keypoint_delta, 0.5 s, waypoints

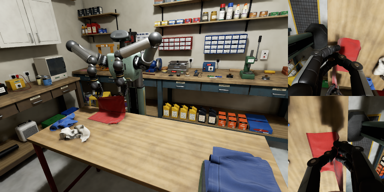R -428 474 1214, 3 100 6, 40 -7 91, 0, tips 0 -5 142, 23 2 144, 0 12 147, -23 4 144. L -192 425 1116, 3 100 5, -42 6 -91, 0, tips 0 1 142, 23 2 144, 0 -14 149, -23 1 144. Base. Camera 1463, -2 37 93, 100 5 0

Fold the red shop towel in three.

R504512509500501500504499508t500508496i500500500m500490496r500500500 L505512509502500506502499506t500492496i500500500m500516494r500500500
